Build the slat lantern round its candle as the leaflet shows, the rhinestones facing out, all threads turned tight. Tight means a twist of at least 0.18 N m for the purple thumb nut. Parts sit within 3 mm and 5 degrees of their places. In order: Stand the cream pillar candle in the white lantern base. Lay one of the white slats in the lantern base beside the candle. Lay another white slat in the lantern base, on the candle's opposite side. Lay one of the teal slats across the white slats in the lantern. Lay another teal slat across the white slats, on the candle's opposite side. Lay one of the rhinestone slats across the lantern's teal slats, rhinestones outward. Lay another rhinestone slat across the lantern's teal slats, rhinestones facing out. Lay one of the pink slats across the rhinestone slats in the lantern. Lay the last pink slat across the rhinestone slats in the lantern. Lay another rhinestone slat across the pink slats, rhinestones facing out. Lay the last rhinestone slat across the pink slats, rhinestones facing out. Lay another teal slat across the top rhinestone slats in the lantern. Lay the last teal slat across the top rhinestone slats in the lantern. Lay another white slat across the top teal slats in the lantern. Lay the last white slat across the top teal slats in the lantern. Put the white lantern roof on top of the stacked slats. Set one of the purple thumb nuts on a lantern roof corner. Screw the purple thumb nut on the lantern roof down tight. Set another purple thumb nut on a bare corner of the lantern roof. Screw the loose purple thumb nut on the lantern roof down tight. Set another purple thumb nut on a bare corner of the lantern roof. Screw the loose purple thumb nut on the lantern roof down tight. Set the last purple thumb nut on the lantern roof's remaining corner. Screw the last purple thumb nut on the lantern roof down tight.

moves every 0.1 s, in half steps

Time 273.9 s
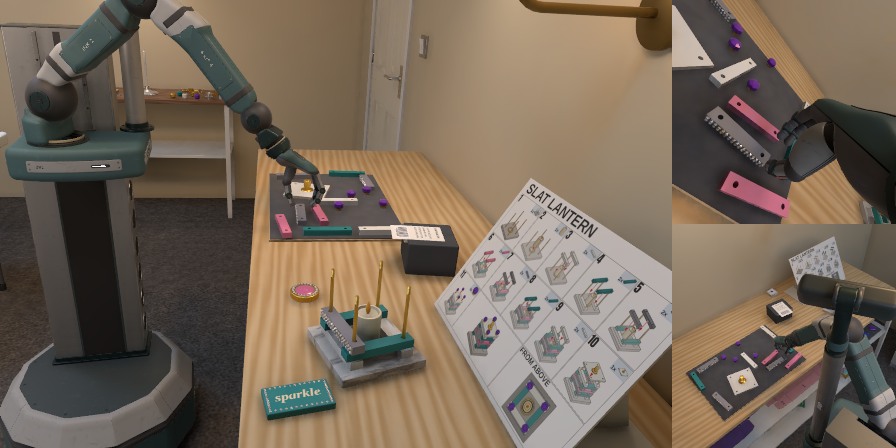C523 R484620565502599488599499510035t515522624i521572625m504572625e394504568

hold
R500500500
hold
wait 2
R500522500
R502542499
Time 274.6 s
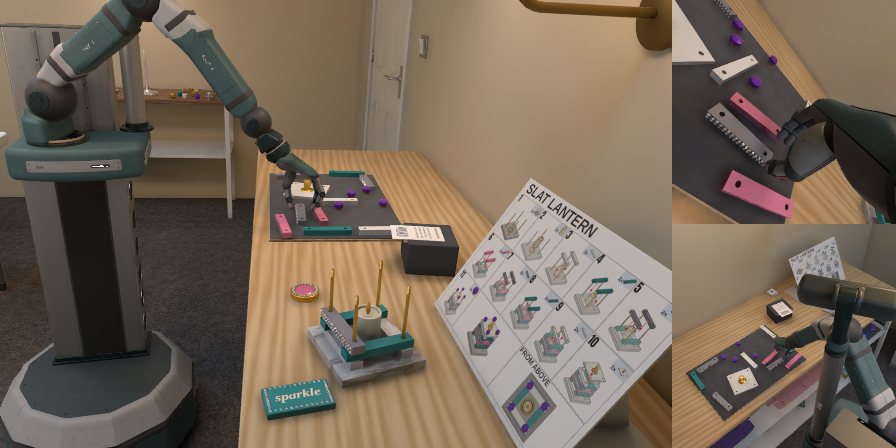C523 R484623565502599488599499510035t515522624i521572625m504572625e395505568

R502546499
R499534498
R497518500
R500506500
hold
